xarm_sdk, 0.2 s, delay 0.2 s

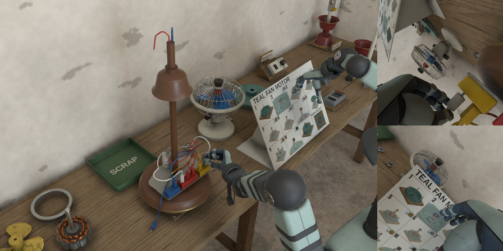R 499 -242 313, 0 0 -100, 100 0 0, 81, tips 13 -10 103, 18 89 104, 3 90 105, -11 90 102. L 578 147 171, 89 42 -15, -42 91 0, 0, tips 11 -33 105, 20 -49 106, 5 -43 105, -8 -33 51. Camera -159 769 1060, 63 -47 -61, -60 -80 0
right.set_servo_cartesian([499.4, -242.0, 313.1, -179.9, 0.0, 90.0])
right.set_gripper_position(850)
right.move_thumb(12.5, -10.4, 103.3)
right.move_index(17.8, 89.0, 104.3)
right.move_middle(3.3, 89.6, 105.3)
right.move_ring(-10.5, 89.9, 102.2)
left.set_servo_cartesian([577.9, 147.2, 171.2, -179.4, 81.3, -154.3])
left.set_gripper_position(5)
left.move_thumb(11.4, -32.9, 104.5)
left.move_index(20.1, -48.8, 106.0)
left.move_middle(5.2, -43.2, 105.1)
left.move_ring(-8.4, -33.5, 50.6)

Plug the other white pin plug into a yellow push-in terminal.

right.set_servo_cartesian([499.3, -242.0, 313.1, -179.9, 0.0, 90.0])
left.set_servo_cartesian([578.6, 148.7, 154.8, -180.8, 81.1, -155.6])
left.set_gripper_position(0)
left.move_thumb(14.3, -51.2, 96.9)
left.move_index(17.9, -37.4, 101.5)
left.move_middle(4.4, -34.8, 100.4)
left.move_ring(-8.4, -34.5, 48.5)
